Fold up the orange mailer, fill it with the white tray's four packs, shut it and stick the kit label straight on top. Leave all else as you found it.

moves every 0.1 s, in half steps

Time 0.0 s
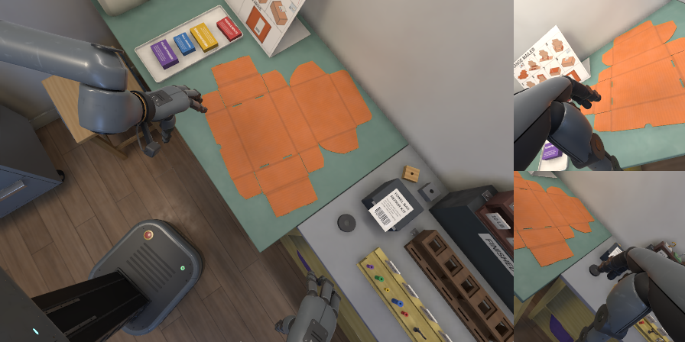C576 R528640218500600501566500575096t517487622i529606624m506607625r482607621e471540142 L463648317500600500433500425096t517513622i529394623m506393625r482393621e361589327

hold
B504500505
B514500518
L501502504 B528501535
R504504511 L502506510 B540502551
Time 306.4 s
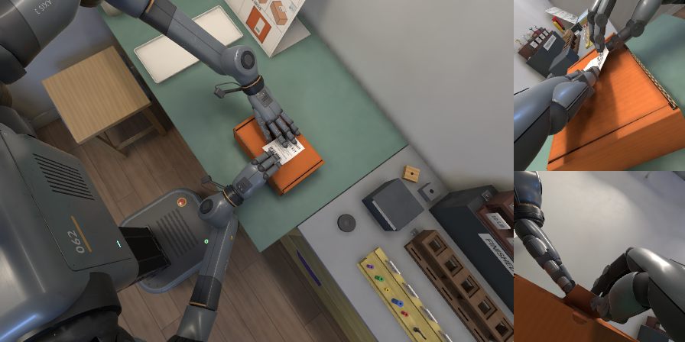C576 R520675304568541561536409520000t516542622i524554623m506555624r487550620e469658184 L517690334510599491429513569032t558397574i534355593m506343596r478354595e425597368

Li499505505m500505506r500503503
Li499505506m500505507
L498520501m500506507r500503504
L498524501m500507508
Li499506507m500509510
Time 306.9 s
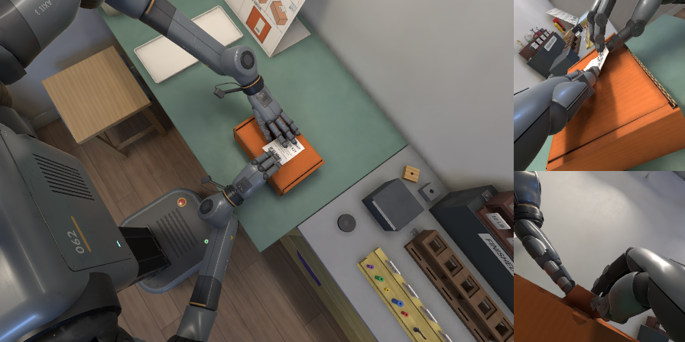C576 R520675304568541561536409520000t516542622i524554623m506555624r487550620e469659184 L517690334511599491430514569032t558397574i534355593m506343597r478354595e425598368

L497522499m500508509
Lm500508510r501504504
Li499507507m500508510
Rt501507498i500494498m500495498r500499500 Li499507508m500509511
Rt500502499i500498499m500498499 Li499507508r500504504
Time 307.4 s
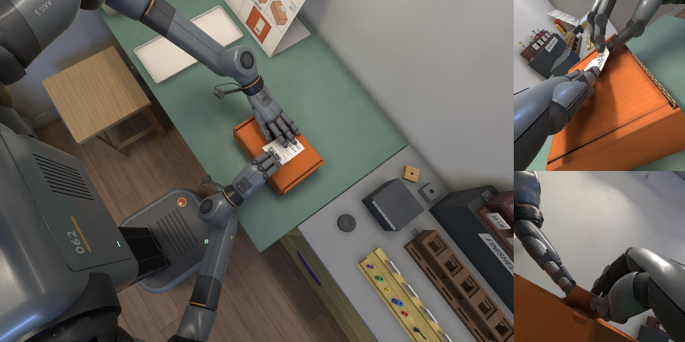C576 R520675304568541561536409520000t516542622i524554623m506555624r487550620e469659184 L517690333512599490430515569031t558397574i533356595m506344598r478355596e425599369

R500498500t500499500i500501500m500501500r500501500 L496522501i499507508
Ri500502500m500501500r500502500 Lr501504505
Rt500499500i500503501m500502500r500503500 Li499507508m500509510
Rt500499499i500504500m500503500r500503500 Li499508508
Rt500494500i501506500m500506500r499508500 Lm500510510
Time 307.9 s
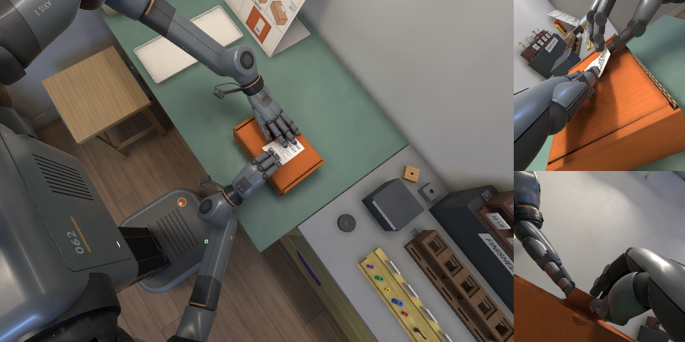C576 R519675304568540561536409520002t516538623i524557624m506557624r487552620e469659184 L518690333512599490430516569030t558397574i533357596m506345599r478356597e425599369

Rt501490500i501508500m500508500r499508500 Li499507507
Rt501489500i501506501r499509500 Li499507507m500511510
Rt501491500r499508501 Lm500512512
Rt501494500
R499502498 Lm500512512
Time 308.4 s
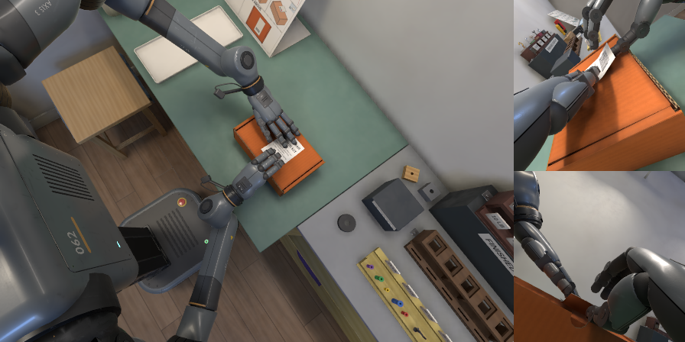C576 R520674304568540561536409519020t517528623i525565624m506565624r486564621e469659184 L518689333512599490430516569029t558397574i533358597m506346600r478356598e425598369

R497502499r500501500 Lr500503503
R497500497 Li499506506
R495500498 Lm500513513r500502502
R495500498i500501500
R494498496
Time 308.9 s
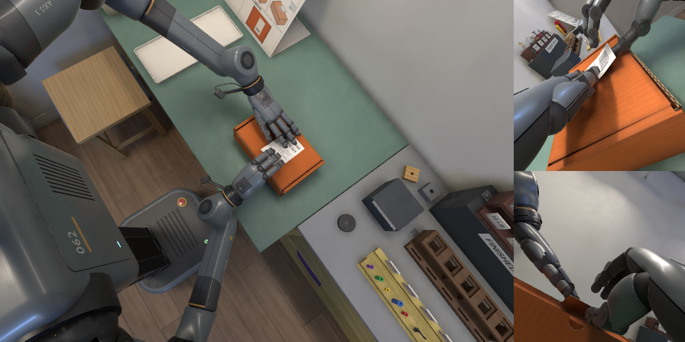C576 R519674304568540561536409520023t517526623i525565624m506565624r486565621e468658183 L518689333512599490430516570029t558397574i533358597m506346600r478356598e425599369

R494498496t500499500 Li499506507
R492500496 Lm500514514
R492500495t500502500
R492500495 Li499506506r500501502
R499502496t500503500 Lm500514514
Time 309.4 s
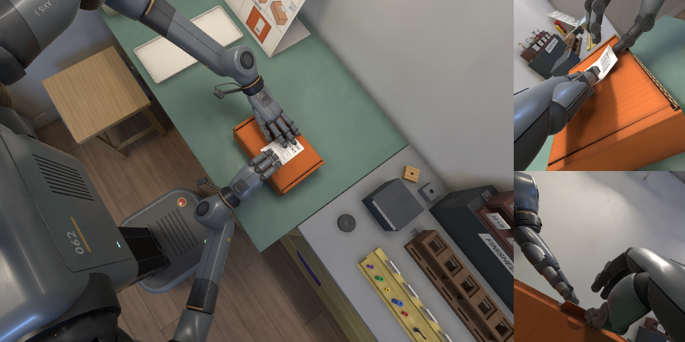C576 R517673302568540561536409520023t517525624i525566624m506565624r486565621e467658182 L518689333512599490430516570029t558397574i533358598m506346600r478356598e425599369

Rt500503500 Lm500515515
Li499505505r501504504
R503502501 Lr501505505
R503502501 Li499504504r501504504
Lm500515515r500501500
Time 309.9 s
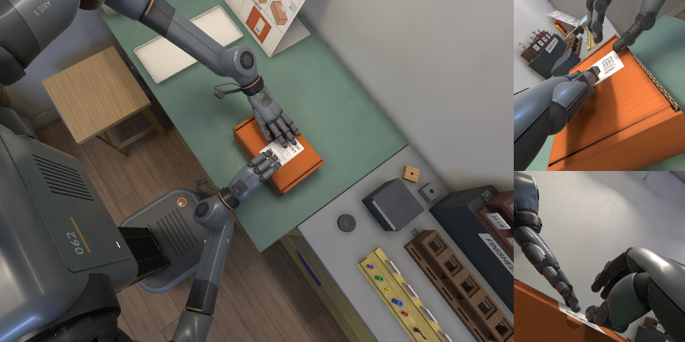C576 R517673302568540561536409520021t517528624i525566624m506565624r486565621e467658181 L518689333512599490430516570028t558397574i533359598m506346601r478357599e425598369

Lm500515515
hold
R504502505 Li500503504m500515514
R506504504 Lm500514514r500501501
R506504504 Li500503504m500515514
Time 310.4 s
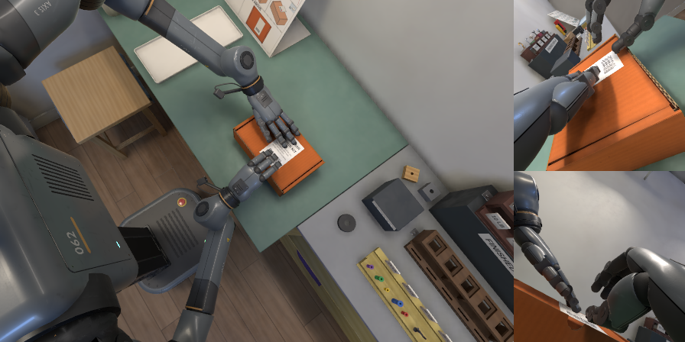C576 R517673302568540561536409520020t517528624i525566624m506565624r486565621e468658182 L517689333512599490430516570029t558397574i533358597m506346600r478356597e425599369

Li500503503m500516515
Lr500501501
Lm500518516
R500502500
R494502494 Lm500518517
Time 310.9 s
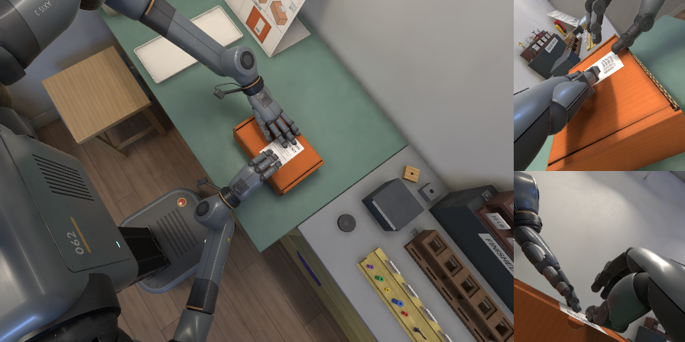C576 R517673302568540561536409520020t517528624i525566624m506565624r486565621e468658182 L518689333512599490430516570029t558397574i533358597m506346600r478356597e425598369

R484504486
R475506479495498504500 Lm500518517r500500502
R473510473490496508500 Lm500519517
R480514473483492511500 Li500503502r500502503
R485518476478488514500 Lm500519518
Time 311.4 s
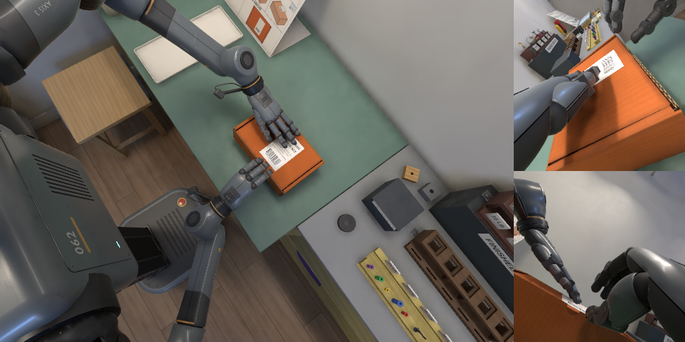C576 R511675296564548560540413528020t517528624i525566624m506565624r486565621e464655174 L518689333512599490430516570029t558397574i533358597m506346600r478356597e425598369

R489522476476486515500e479480461 Li500502502m500519518
R490524478474486516500e475482466
R491522482475488518500 Lm500520518
R495522485478488514500 Lm500519517r500501501
R502524493483490511500 Li500502503
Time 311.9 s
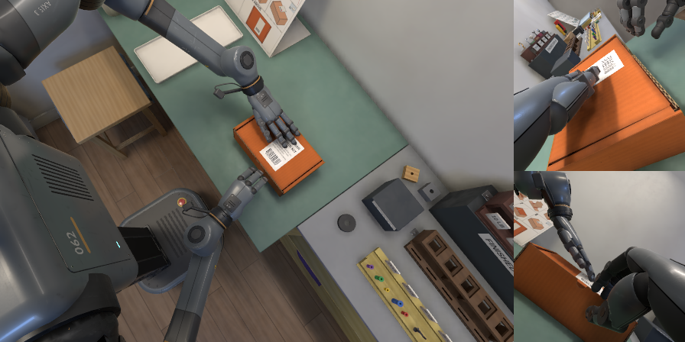C576 R507682290547570554547429552020t517528624i525566624m506565624r486565621e458651166 L518689333512599490430516570029t558397574i533358597m506346601r478356598e425599369

R511528502490494508500 Lm500520517r501500500
R519528512495498504500 L494522500i500502502m500520518
R523526515 L493520498i500501501
R517520513 L492518496i500501501m500520518
R512512509 L490516495
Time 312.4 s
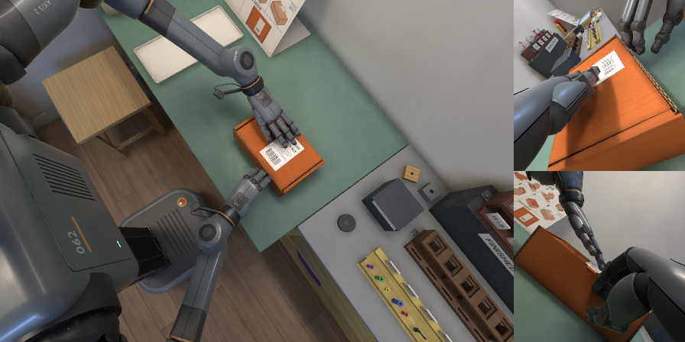C576 R510689292543574551548433557020t517528624i525566624m506564624r486564621e460652168 L517689333512599490429515569028t558397574i533358598m506347601r478356597e424598369

L487518492i500501500
Rm500502501r500502500 L481520490i500499499
L475520484i500498498m500519516r500500499
Rm500503501r500503501 L467520478
Rm500504502r500504501 L462522471505506509500
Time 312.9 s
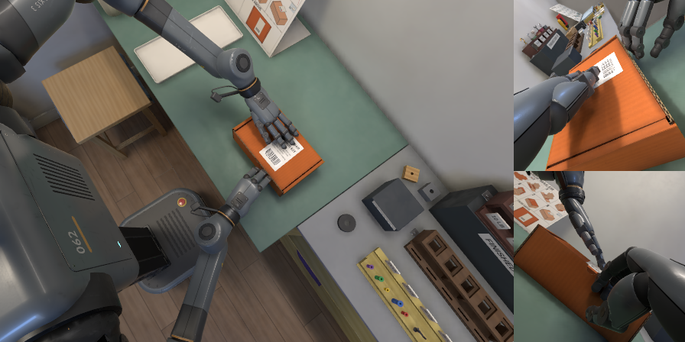C576 R510689292544574551547432556019t517528624i525566624m506563624r486563620e460652168 L515688331511599492426514566028t558397574i533357597m506348602r478356597e423595370

Rm500505502r500505501 L459522468
Rm500505502 L459520468
Rm500505502r500505501 L461520467m500518515
R508504504m500506502r500506502 L461522469505510509500
L461522469
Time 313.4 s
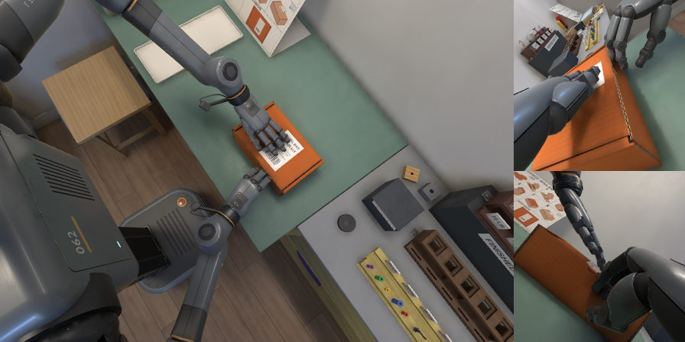C576 R510689292544573552547432556020t517528624i525566624m506563624r486564620e460652168 L508689325511599492425514564028t558397574i533357597m506348603r478356597e418594371

L461520469504510511500m500517515
Rm500506501r500506501 L464520471
L470520475505510509500
L476518481m500517515
Rm500506502
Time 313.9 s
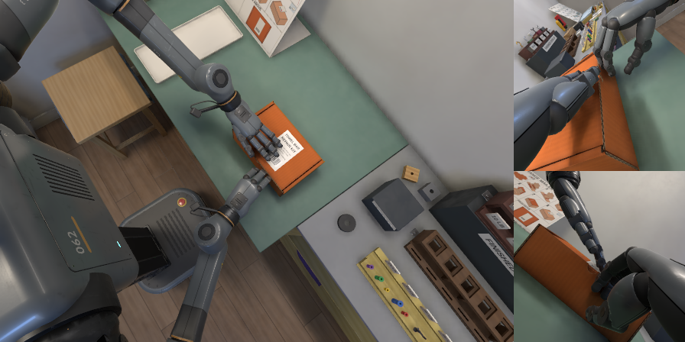C576 R510689292544574551547432556020t517528624i525566624m506564624r486565621e460652168 L503689322511599492424513563028t558397574i533357597m506347602r478356597e416593372

hold
Lm500517515
hold
L487518488
Rm500506502 L484518485
L479518482m500516515
L473518478
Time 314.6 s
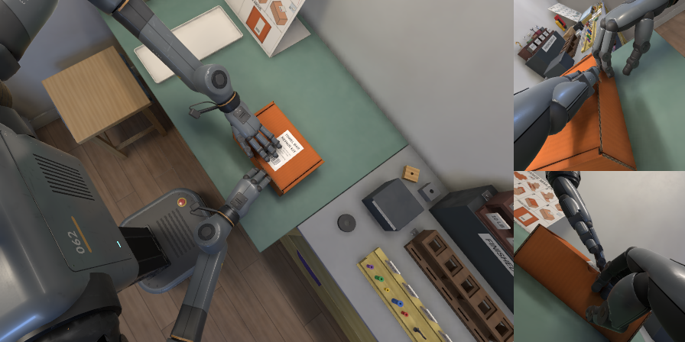C576 R510689292544574551547432556020t517528624i525566624m506565625r486565621e460652168 L502689321511599492424513563028t558397574i533357597m506348602r478356597e415593372

L473518478
L476518481
Rm500506501 L481514483
L489508487
L495498491
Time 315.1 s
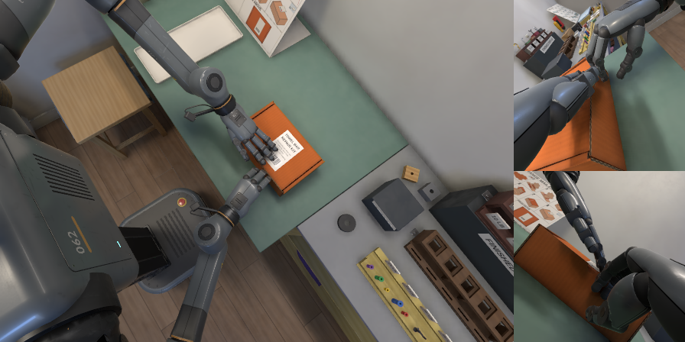C576 R510689292544574551547432556021t517528624i525566624m506565624r486566621e460652168 L499688319510599492424513564028t558397574i533357597m506348603r478356597e415592373

L500480494
R505500502 L499460498m500514512
R494494496r500502500 L493446505m500508506
R482486485r500497499 L479440512m500494495
R475476473m500497499r500496499 L457450522m500487488
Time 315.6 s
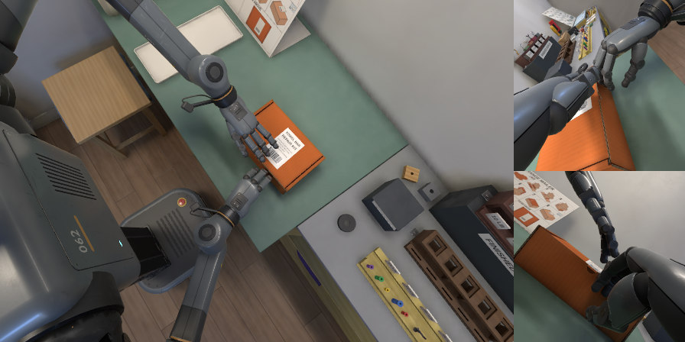C576 R509688291543574551548433557023t517528624i525566624m506571626r485569622e459652167 L498677320507600494426510567022t558397574i533357597m506361615r478356597e414579372

R480472463t500494500i500505500m500501499r500502499 L441462532m500487488
R497472456498500501500t500489500i501511500m500506499r499509500 L435472536m500492491
R517472453497498503500t500484500i501515500m500513500r499515500 L431474538m500496496
R531474450t500483500i502517500m500516500r499517500 L431476538m500498498
R537474448499498503500t500482500i502517500m500517500r499516500 L433476537e412490492
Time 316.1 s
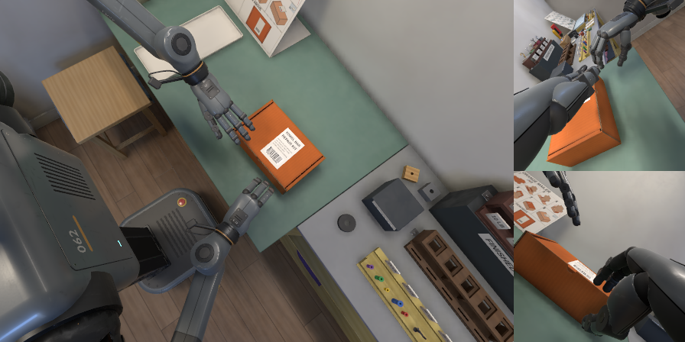C576 R510680279542575551548434558051t517513624i527581625m506581625r484582621e458642156 L480668330507600494427510567029t558397574i533357597m506347601r478356597e393571373

R541474449496498501500t500485500i501514500m500514500r499513500 L435476536e410498488
R541474449496498501500t500491500 L439480533e422502484
R539476450497498503500 L458488524e444502486
R539476450 L476494515
R540476452498498501500 L492496507
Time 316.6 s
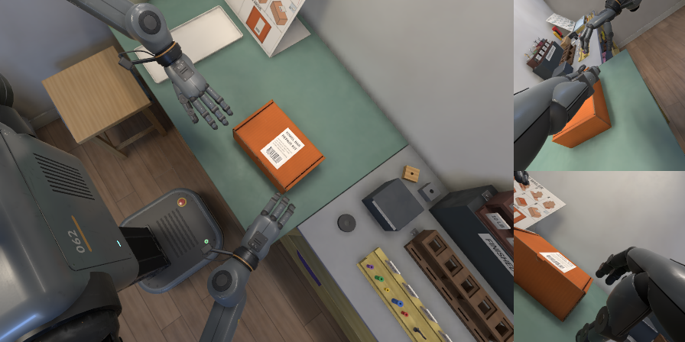C576 R521673264539578550548437561080t517499624i528595625m506595625r483594621e463628145 L466664337507600494427510567029t558397574i533357597m506347601r478356597e374571370

R534480458496498501500
R523486470
R514492480
R507496491500500500500
hold
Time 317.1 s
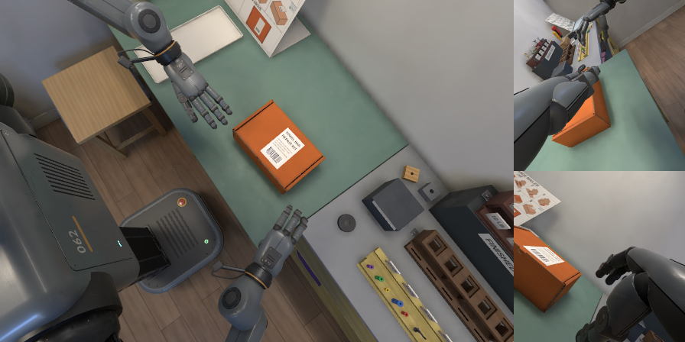C576 R526669257538579549548438562080t517499624i528595625m506595625r483594621e466618141 L466663337507600494427509567029t558397574i533357597m506347601r478356597e374571369

hold
hold
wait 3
R497500499
R495498498
R497498497
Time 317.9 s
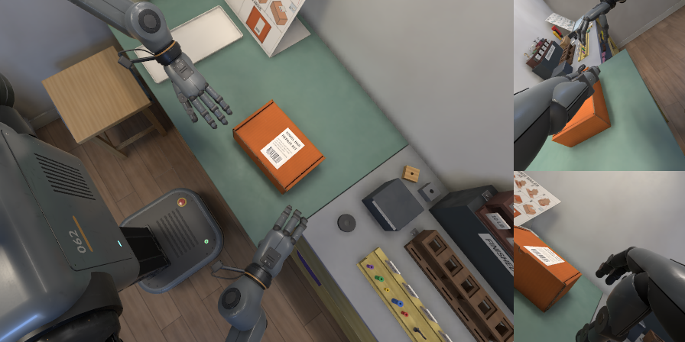C576 R526669257538579549548438562080t517499624i528595625m506595625r483594621e466618141 L466664337507600494427509567029t558397574i533357597m506347601r478356597e374571369

hold
hold
hold
hold
hold
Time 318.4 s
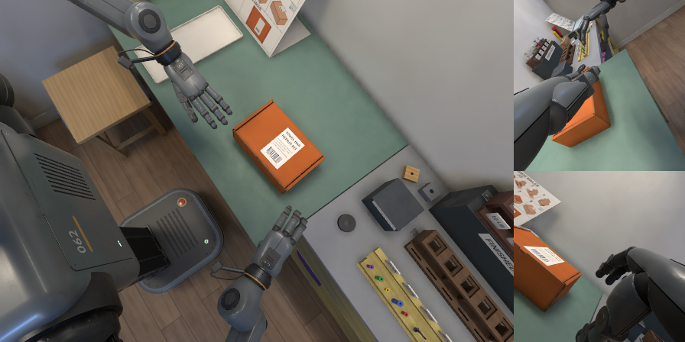C576 R526669256538579549548438562080t517499624i528595625m506595625r483594621e466617141 L466664337507600494427509567029t558397574i533357597m506347601r478356597e374571369

hold
hold
hold
hold
hold
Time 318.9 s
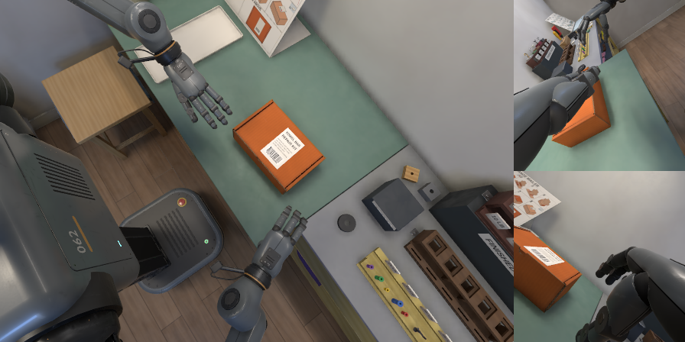C576 R526669256538579549548438562080t517499624i528595625m506595625r483594621e466617141 L466664337507600494427509567029t558397574i533357597m506347601r478356597e374571369

done
